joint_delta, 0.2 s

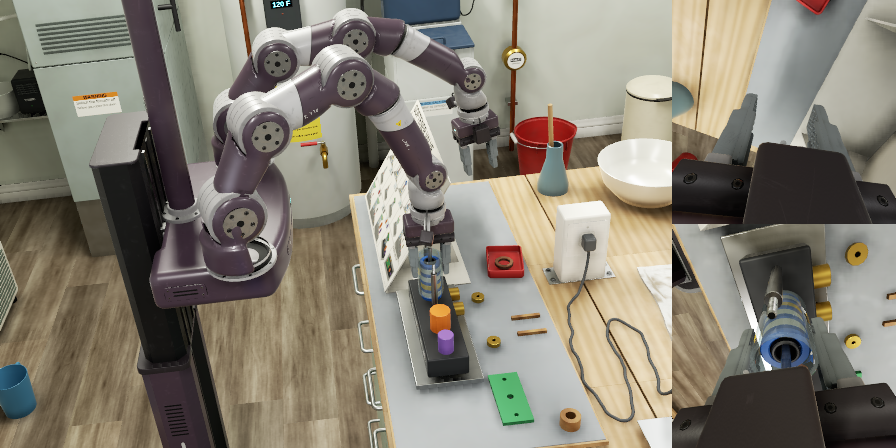R joints -17 26 33 95 1 26 -73, 421 -77 145, 0 1 -100, 100 -1 0, 52. L joints 3 38 32 55 0 49 -84, 590 217 202, 12 0 -99, -98 -17 -12, 51. Torso joints 879. Base. Camera 221 -1419 1131, 1 84 -54, 99 -7 -9

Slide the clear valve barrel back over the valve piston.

R501512506494500486499492 B500500500
